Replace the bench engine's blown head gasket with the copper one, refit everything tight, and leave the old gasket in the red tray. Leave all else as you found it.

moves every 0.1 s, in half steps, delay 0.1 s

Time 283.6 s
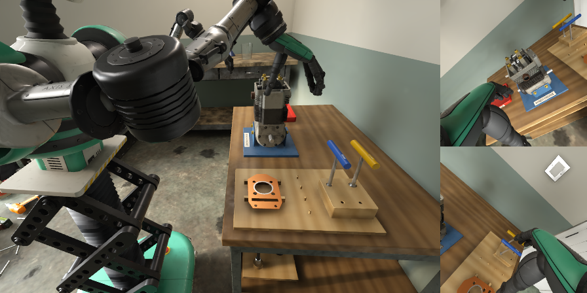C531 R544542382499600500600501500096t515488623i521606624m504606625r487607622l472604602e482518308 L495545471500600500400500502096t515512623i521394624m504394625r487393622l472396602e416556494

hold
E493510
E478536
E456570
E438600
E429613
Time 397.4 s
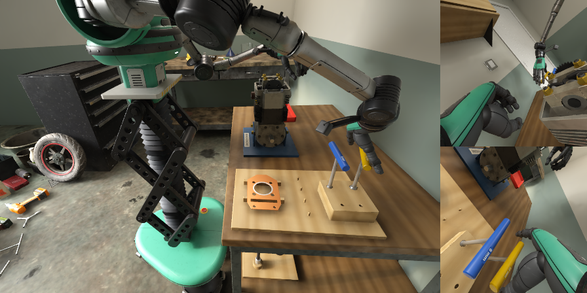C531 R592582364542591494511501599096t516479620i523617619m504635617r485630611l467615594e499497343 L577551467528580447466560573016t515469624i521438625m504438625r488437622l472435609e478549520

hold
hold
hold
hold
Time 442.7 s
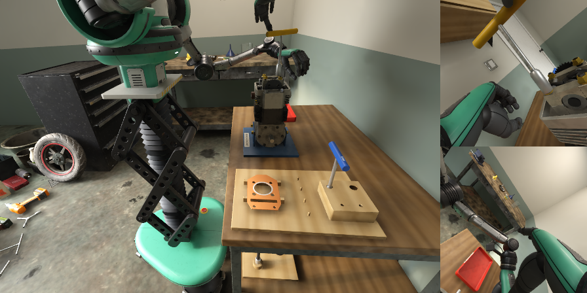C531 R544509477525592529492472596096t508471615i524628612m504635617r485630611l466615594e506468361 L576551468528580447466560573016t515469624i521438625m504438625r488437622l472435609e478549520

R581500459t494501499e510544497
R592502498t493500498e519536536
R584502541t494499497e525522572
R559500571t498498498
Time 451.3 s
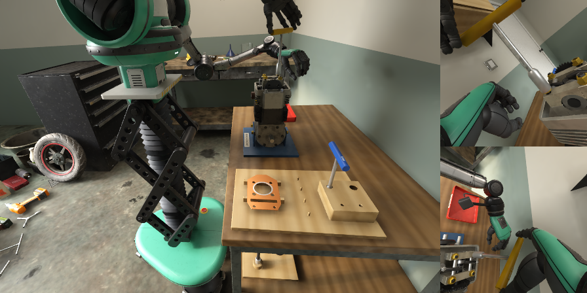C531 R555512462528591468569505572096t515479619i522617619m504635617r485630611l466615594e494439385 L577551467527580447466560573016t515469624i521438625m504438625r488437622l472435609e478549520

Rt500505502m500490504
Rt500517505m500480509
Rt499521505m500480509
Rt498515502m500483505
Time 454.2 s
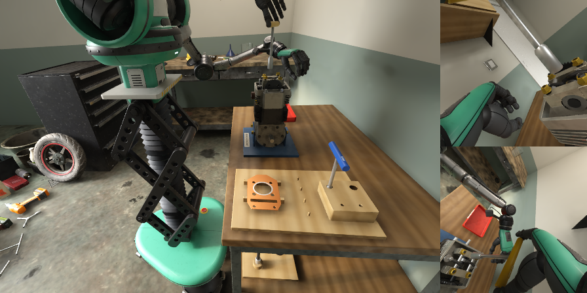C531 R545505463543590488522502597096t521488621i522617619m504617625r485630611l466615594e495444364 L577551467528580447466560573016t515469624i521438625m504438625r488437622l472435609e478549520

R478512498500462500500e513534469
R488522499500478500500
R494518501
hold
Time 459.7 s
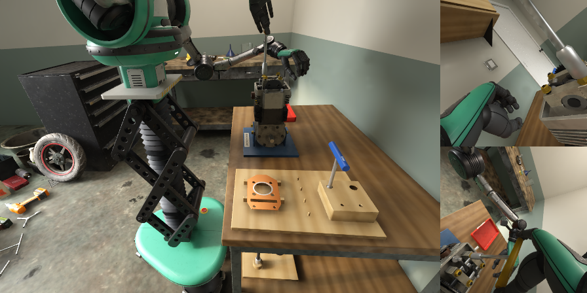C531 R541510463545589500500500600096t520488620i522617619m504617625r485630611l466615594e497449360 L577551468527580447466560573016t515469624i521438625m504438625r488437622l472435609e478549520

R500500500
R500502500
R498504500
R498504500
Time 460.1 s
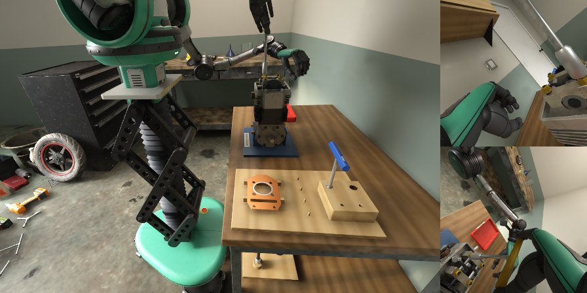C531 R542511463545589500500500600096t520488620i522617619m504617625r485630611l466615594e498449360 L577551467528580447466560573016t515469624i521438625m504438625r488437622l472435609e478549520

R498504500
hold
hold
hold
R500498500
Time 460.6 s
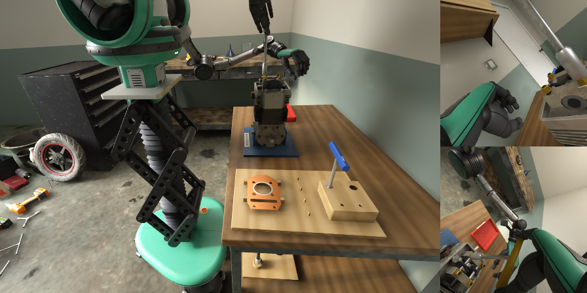C531 R541511463545589500500500600096t520488620i522617619m503617625r485630611l466615594e498449360 L576551467528580447466560573016t515469624i521438625m504438625r488437622l472435609e478549520

R500494500
R500492500
hold
R498496500
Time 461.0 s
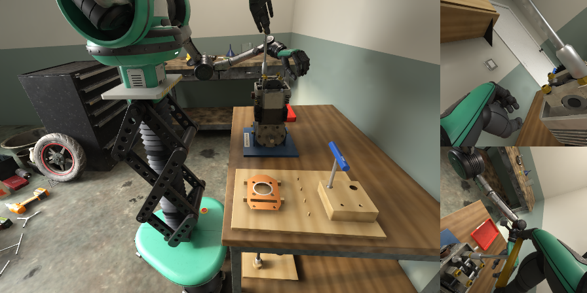C531 R541510463545589500500500600096t520488620i522617619m504617625r485630611l466615594e498449360 L577551468527580447466560573016t515469624i521438625m504438625r488437622l472435609e478549520

R498500500
R498502500
R500504500
R500504500
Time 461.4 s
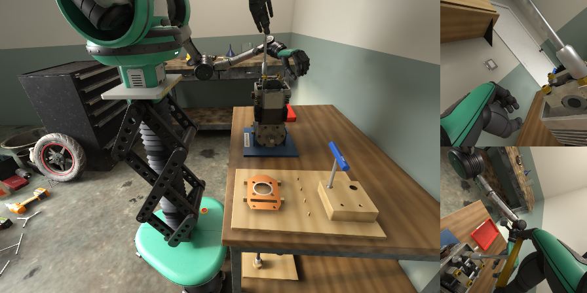C531 R541511463545589500500500600096t520488620i522617619m504617625r485630611l466615594e498449360 L577551467528580447466560573016t515469624i521438625m504438625r488437622l472435609e478549520

R500504500
R498504500
hold
hold
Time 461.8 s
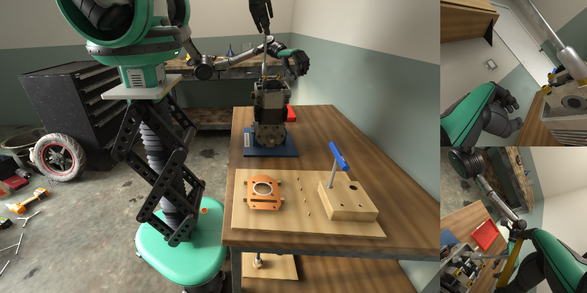C531 R541511463545589500500500600096t520488620i522617619m503617625r485630611l466615594e498450360 L576551467528580447466560573016t515469624i521438625m504438625r488437622l472435609e478549520

hold
R500498500
R500492500
hold
R502494500
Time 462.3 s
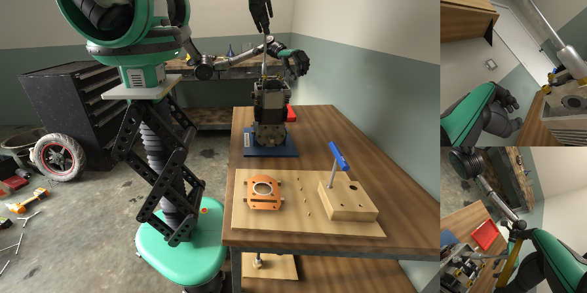C531 R541510463545589500500500600096t520488620i522617619m504617625r485630611l466615594e498449360 L577551467527580447466560573016t515469624i521438625m504438625r488437622l472435609e478549520

R500498500
R500500500
R500502500
R500504500
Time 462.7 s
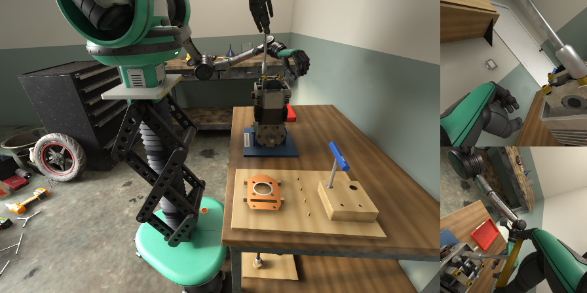C531 R541511463545589500500500600096t520488620i522617619m504617625r485630611l466615594e498450360 L577551467528580447466560573016t515469624i521438625m504438625r488437622l472435609e478549520

R498504500
R498504500
hold
hold
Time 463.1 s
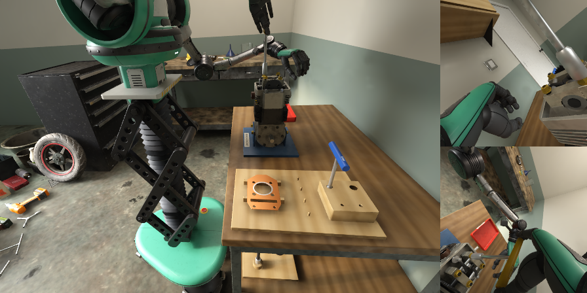C531 R541511463545589500500500600096t520488620i522617619m503617625r485630611l466615594e498450360 L576551467528580447466560573016t515469624i521438625m504438625r488437622l472435609e478549520

R500498500
R500494500
R500492500
R498494500
hold
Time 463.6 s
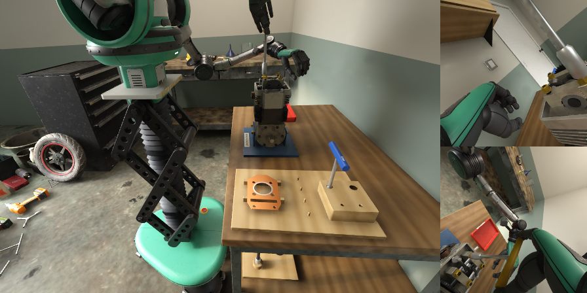C531 R541510463545589500500500600096t520488620i522617619m504617625r485630611l466615594e498450360 L577551468527580447466560573016t515469624i521438625m504438625r488437622l472435609e478549520

R498500498
R500502498
R500504500
R500504500
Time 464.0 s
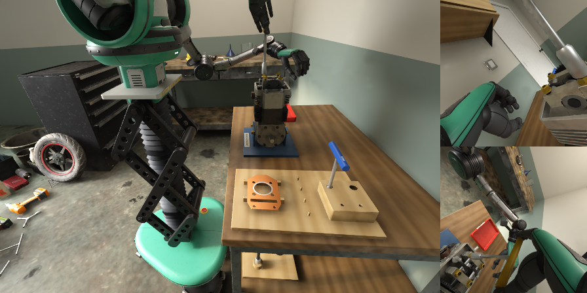C531 R541511463545589500500500600096t520488620i522617619m504617625r485630611l466615594e498450360 L577551467528580447466560573016t515469624i521438625m504438625r488437622l472435609e478549520

R498504500e498496502
Re498496502
hold
hold
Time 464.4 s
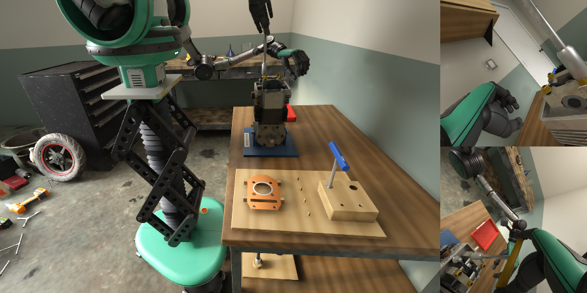C531 R541511463545589500500500600096t520488620i522617619m503617625r485630611l466615594e498449360 L576551467528580447466560573016t515469624i521438625m504438625r488437622l472435609e478549520

hold
R500498500
R500492500
R502492500
R504494502
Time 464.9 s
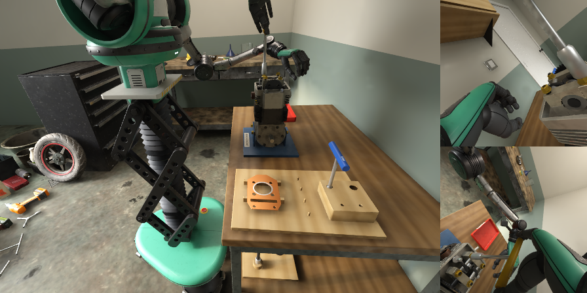C531 R541510463545589500500500600096t520488620i522617619m504617625r485630611l466615594e497449360 L577551467527580447466560573016t515469624i521438625m504438625r488437622l472435609e478549520

hold
R500500500
R498502500
R498504500
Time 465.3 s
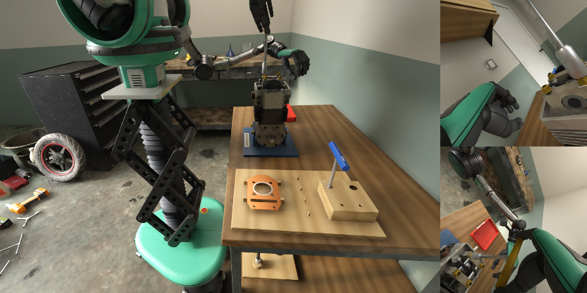C531 R542511463545589500500500600096t521488620i522617619m504617625r485630611l466615594e498450360 L577551467528580447466560573016t515469624i521438625m504438625r488437622l472435609e478549520

R498504500
R500504500
hold
hold
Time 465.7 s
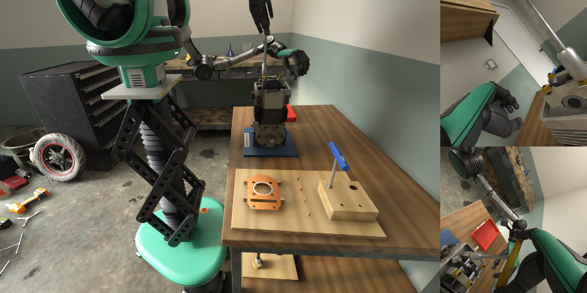C531 R542511463545589500500500600096t520488620i522617619m504617625r485630611l466615594e498450360 L577551467528580447466560573016t515469624i521438625m504438625r488437622l472435609e478549520

hold
R500504500
R498506500500496500500
R498508498500480500500
R500504496500462500500
R501500494500452500500
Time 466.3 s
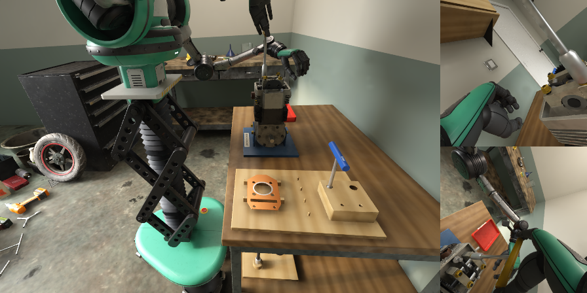C531 R541513463545589503492500600096t520487620i522617619m504617625r485630611l466615594e500455358 L576551468528580447466560573016t515469624i521438625m504438625r488437622l472435609e478549520

R501500494500450502500
R500500496500450500500
R500500498500450500500e518554500
R500500498500450500500
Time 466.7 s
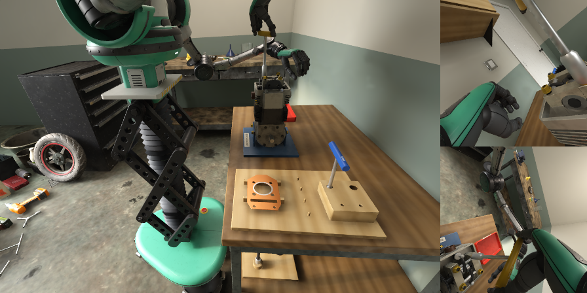C531 R541513463541589517463500593096t521488620i522617619m503617625r485630611l466615594e504466355 L577551467528580447466559573016t515469624i521438625m504438625r488437622l472435609e478549520

R500502498498450500500
R500502496498448500500
R500502496500452500500
R500502498500468500500
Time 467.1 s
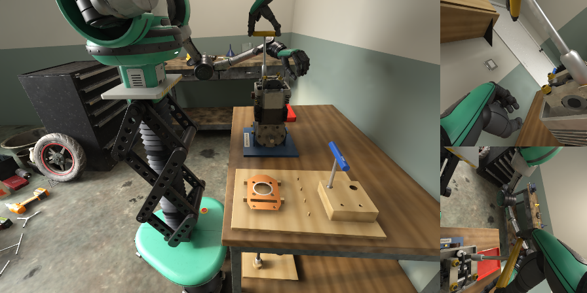C531 R541512463532589531430500571096t520487620i522617619m503616625r485630611l466615594e508477359 L577551467528580447466560573016t515469624i521438625m504438625r488437622l472435609e478549520

hold
hold
hold
Rt516497498i501509494m500510497
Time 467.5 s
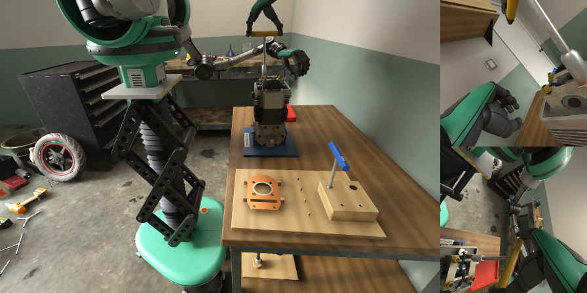C531 R541512463529589534423500564096t519487620i522617619m503616625r485630611l466615594e508478361 L577551467527580447466560573016t515469624i521438625m504438625r488437622l472435609e478549520

Rt516489496m500520490
Rt507486496i501508495m501520490
Rt495488497i501508495m501516490
Rt488492498m500504498
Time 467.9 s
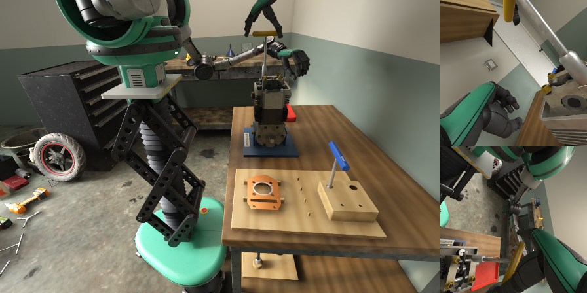C531 R541513463529589534423500564096t531475617i523624615m504636616r485630611l466615594e508478361 L577551467527580447466560573016t515469624i521438625m504438625r488437622l472435609e478549520

Rt489496498m500498501
Rt492496498m500495503
Rt495496498
hold
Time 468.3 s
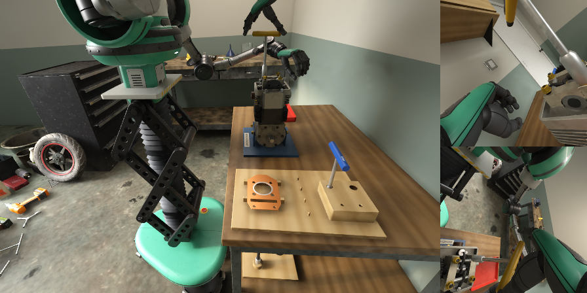C531 R541513463529589534423500564096t520473617i524628613m504636616r485630611l466615594e508478361 L577551467528580447466560573016t515469624i521438625m504438625r488437622l472435609e478549520

Rt498494496
hold
hold
R511494509505522510500e498490498
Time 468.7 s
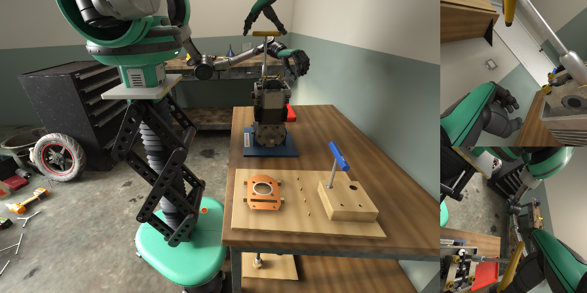C531 R541513463529589534423500564096t517470615i524628613m504635617r485630611l466615594e508478361 L577551467528580447466560573016t515469624i521438625m504438625r488437622l472435609e478549520

R520488516510542517500
R517486511514558523500
R504488502514562525500
R493488513516564527500e481472466
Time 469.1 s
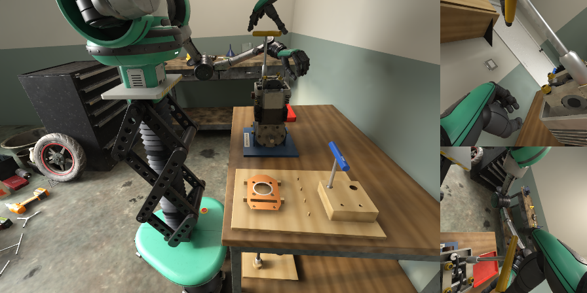C531 R544511465528591531446488583096t517469614i524628613m504635617r485630611l466615594e506476356 L577551468527580447466560573016t515469624i521438625m504438625r488437622l472435609e478549520

R493486533516562525500e485452489
R518488545512552521500
R550492546509538515500
R564496559505522510500
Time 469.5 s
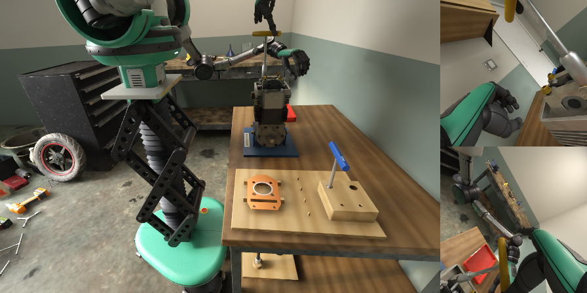C531 R544509469525592529482475595096t517469614i524628613m504635617r485630611l466615594e505469356 L576551467528580447466559573016t515469624i521438625m504438625r488437622l472435609e478549520

R551498576e523502580
R514500589e518492585
R478500588t505500500
R440498570
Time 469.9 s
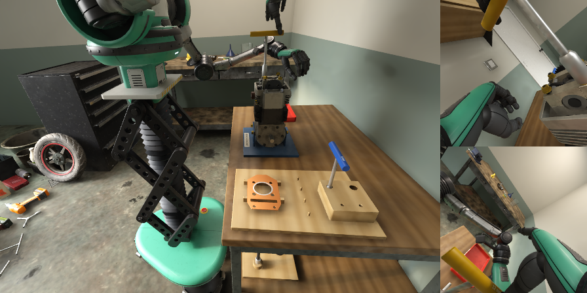C531 R553509485523593529492472596096t517469614i524628613m504635617r485630611l466615594e509467374 L577552467527580447466559573016t515469624i521438625m504438625r488437622l472435609e478549520

R415496542t505500500
R408498500502500498500t505500500e474438480
R417498469t505499500e468438461
R447498467t505499499e477460468
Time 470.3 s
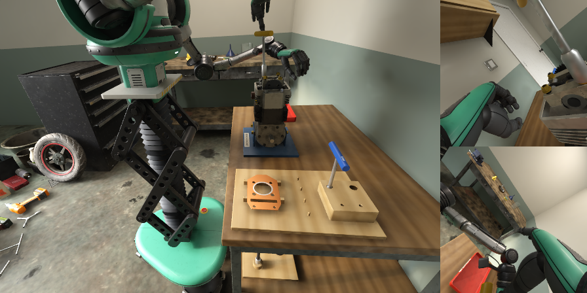C531 R537508491524593529492472596096t523469614i524628613m504635617r485630611l466615594e505457373 L577552468527580447466560573016t515469624i521438625m504438625r488437622l472435609e478549520

Rt504498498
Rt492499498
Rt492499500
Rt492500501
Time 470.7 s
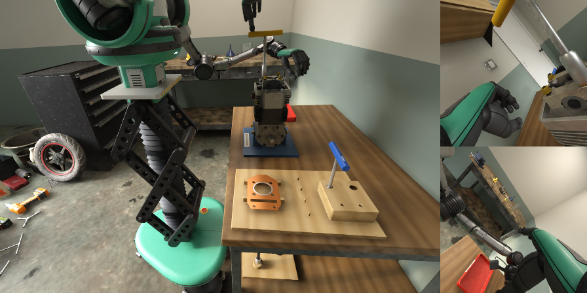C531 R532508488524592529492472596096t525468613i524628613m504635617r485630611l466615594e504455371 L576551467528580447466560573016t515469624i521438625m504438625r488437622l472435609e478549520

Rt496500501
Rt498499499
R498498498
hold
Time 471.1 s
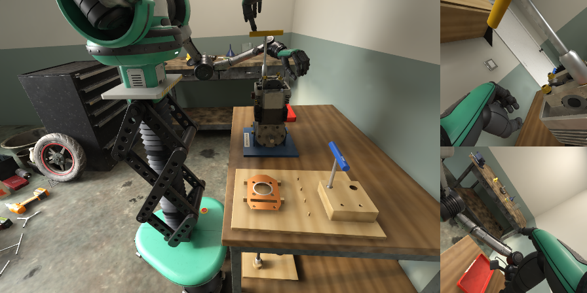C531 R532508488524593529492472596096t517474617i524628613m504635617r485630611l466615594e504455371 L577551467528580447466560573016t515469624i521438625m504438625r488437622l472435609e478549520

hold
hold
R493500466
R492502434
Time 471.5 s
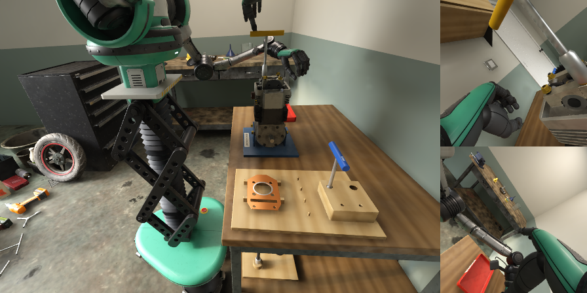C531 R532508488524593529492472596096t517469614i524628613m504635617r485630611l466615594e504455369 L577551468528580447466560573016t515469624i521438625m504438625r488437622l472435609e478549520

R515502416
R545500424e498546438
R576500453t505499499e512552473
R591500488e523548512
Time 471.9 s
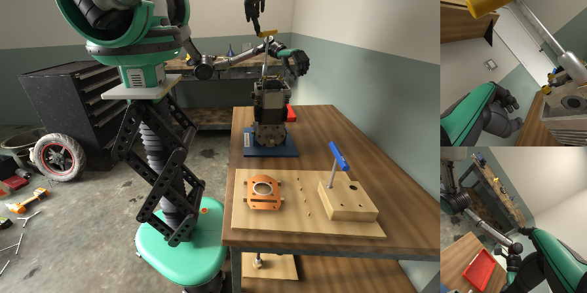C531 R535508475524592530492472596096t517470614i524628613m504635617r485630611l466615594e502460358 L576551467528580447466560573016t515469624i521438625m504438625r488437622l472435609e478549520

R587500532t505499499
R568500564t505499499
R530500586t505499500
R494498591t505499500e514490583
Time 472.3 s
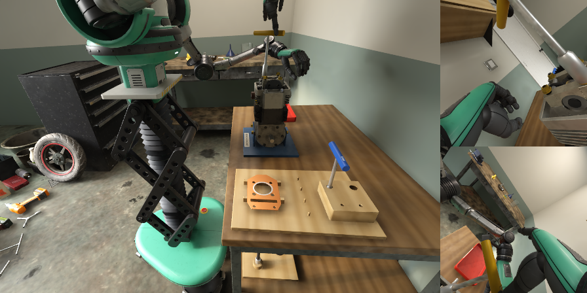C531 R552508478523593529492472596096t524469613i524628613m504635617r485630611l466615594e508468365 L577551467528580447466559573016t515469624i521438625m504438625r488437622l472435609e478549520

R455496580t505500500e499468560
R427496557t495501500e489452533
R409498518e480444496
R410498482t499501501e471438468
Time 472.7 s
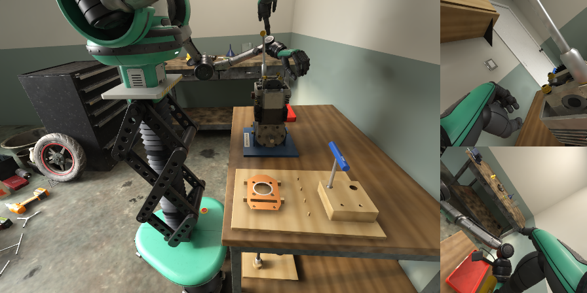C531 R543508494524593529492472596096t525468613i524628613m504635617r485630611l466615594e507461377 L577551468527580447466560573016t515469624i521438625m504438625r488437622l472435609e478549520

R429498442t506501501e468450439
R456498418t502501501e471474420
R498498408t494501500e482512413
R534502415t493499499e495542424
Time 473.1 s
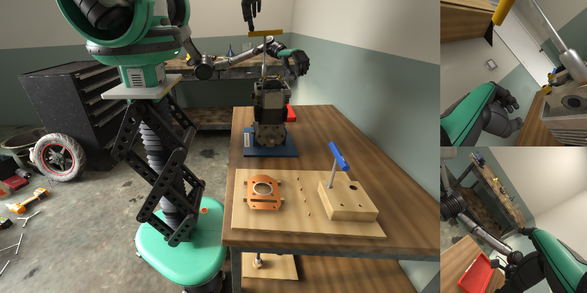C531 R531508485525592529492472596096t527470615i524628613m504635617r485630611l466615594e503454367 L576551468528580447466560573016t515469624i521438625m504438625r488437622l472435609e478549520

R569500440t498498498e510558455
R588500470t503497498e521558492
R589502512t502498499e531548535
R579500547t500499500e534532569
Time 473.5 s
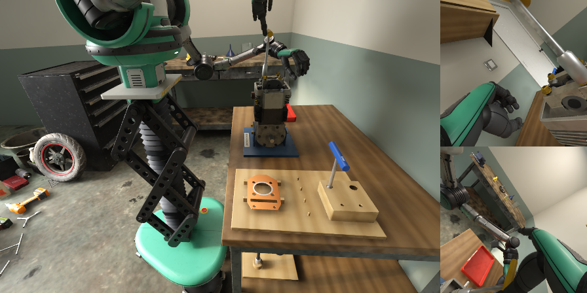C531 R542508472524592530492471596096t523469614i524628613m504635617r485630611l466615594e503463357 L576551467528580447466559573016t515469624i521438625m504438625r488437622l472435609e478549520

R547500578t496500500e528514586
R512498591t494501500e518498587
R472498587t495501501
R440496570t501502502
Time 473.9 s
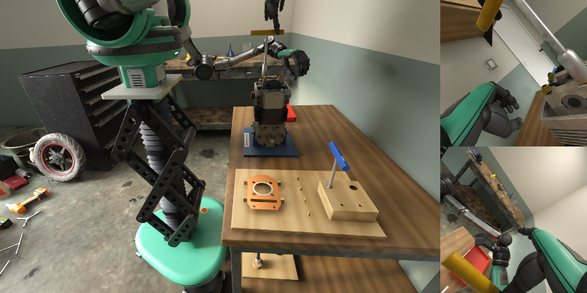C531 R553508485523593529492472596096t521468613i524628613m504635617r485630611l466615594e509467372 L577552467527580447466559573016t515469624i521438625m504438625r488437622l472435609e478549520

R415498534t500502502
R407498498t494502500e472436480
R420498457t493500498e467440451
R441498429t497498497e467460429
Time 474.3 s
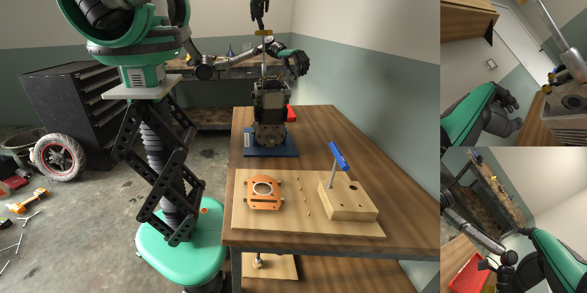C531 R538508493524593529492472596096t517472616i524628613m504635617r485630611l466615594e506458376 L577551468527580447466560573016t515469624i521438625m504438625r488437622l472435609e478549520

R480498411t506497498e478498414
R516500410t513496499e488528415
R556500427t512497499e505552439
R580500453t503498499e516558472
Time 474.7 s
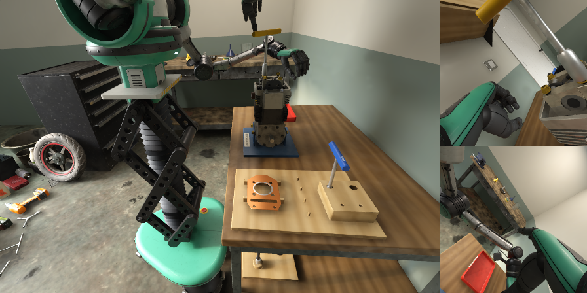C531 R532508478525592530492471596096t520470614i524628613m504635617r485630611l466615594e501455361 L576551467528580447466560573016t515469624i521438625m504438625r488437622l472435609e478549520

R592502494t493500499e528552518
R585502532t495500500
R560500569t499499500
R530498586t502499500
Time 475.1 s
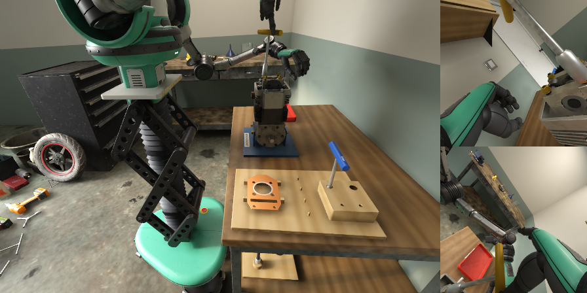C531 R549508475524593530492472596096t521469613i524628613m504635617r485630611l466615594e506466362 L577551467528580447466559573016t515469624i521438625m504438625r488437622l472435609e478549520

R488496589t497501500
R455498578t492502500e497466558
R424496551t496503501
R409496516t504503502
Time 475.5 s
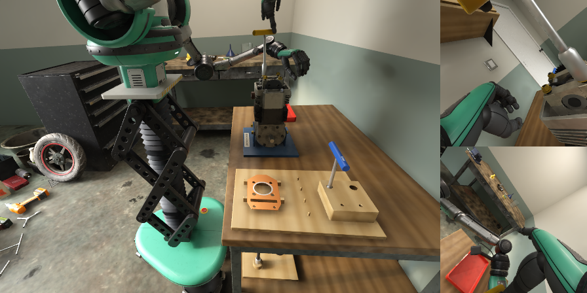C531 R547508493524593529492472596096t517469613i524628613m504635617r485630611l466615594e508462378 L577551468527580447466559573016t515469624i521438625m504438625r488437622l472435609e478549520

R411498476t509502502
R427498444
R458500432t502499500e472472434
R482500435t497498499e480492440
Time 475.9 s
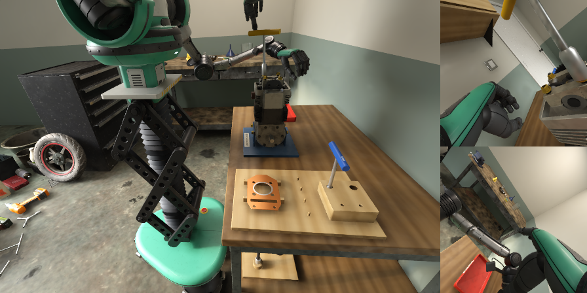C531 R533507489525592529492472596096t524471615i524628613m504635617r485630611l466615594e504454372 L576551468528580447466560573016t515469624i521438625m504438625r488437622l472435609e478549520

R502500452t495498499e492508455
R507496469t495499499e497512468
R501486488t496499499e497502486
R492472499t497499499e492488499
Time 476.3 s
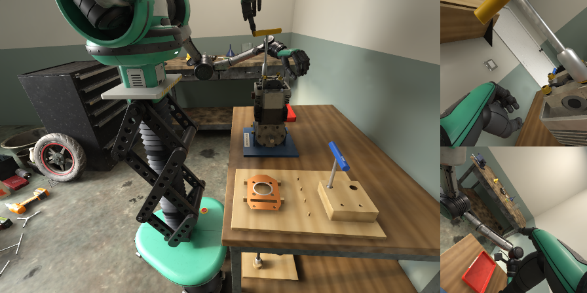C531 R531507479524592529492472596096t520470615i524628613m504635617r485630611l466615594e501453362 L577551467528580447466560573016t515469624i521438625m504438625r488437622l472435609e478549520

R496456498496510498500t500499499e477456508
R503454492490522499500t504498499e457428518
R513470483482540498500t508498499
R520494474476556498500t509499500
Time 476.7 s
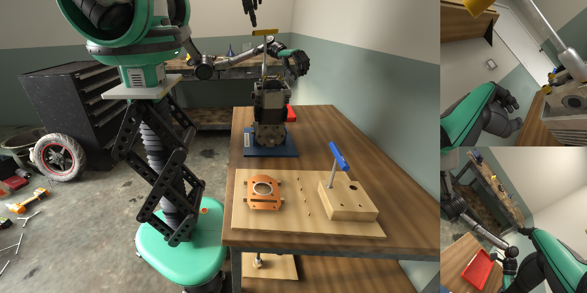C531 R531499477527593523501476597096t520469614i524628613m504635617r485630611l466615594e493440365 L577551467527580447466560573016t515469624i521438625m504438625r488437622l472435609e478549520

R525506468472564497500e404392589
R529510465471566495500e427430585
R531510465471568495500e460466574
R533510467471564495500e490492563
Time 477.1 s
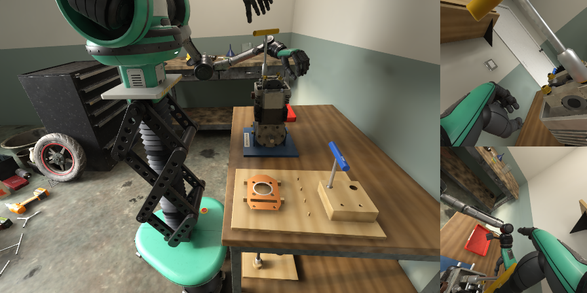C531 R537501469532594492542494590096t528472616i524628613m504635617r485630611l466615594e478425381 L576551468528580447466560573016t515469624i521438625m504438625r488437622l472435609e478549520

R526508476478550496500e510508543
R515506485486530497500e518512522
R505504491494514499500e513508509
hold
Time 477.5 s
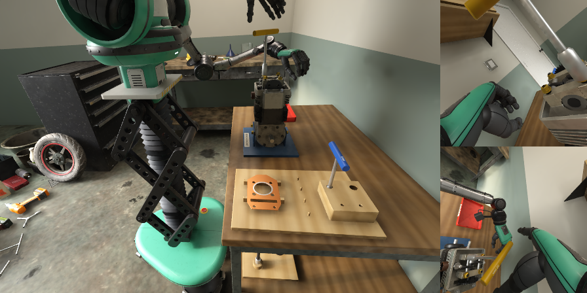C531 R541502464529591471567503575096t528472616i524628613m504635617r485630611l466615594e480426386 L577552468527580447466560573016t515469624i521438625m504438625r488437622l472435609e478549520

hold
hold
hold
Rt500497498
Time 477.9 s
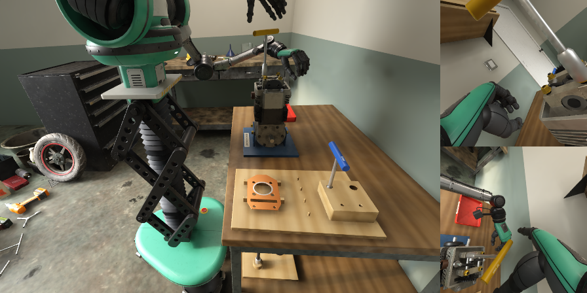C531 R541502464528591469568503573096t528472616i524628613m504635617r485630611l466615594e480426387 L576551467528580447466560573016t515469624i521438625m504438625r488437622l472435609e478549520

hold
R500500502
hold
hold
R500500500
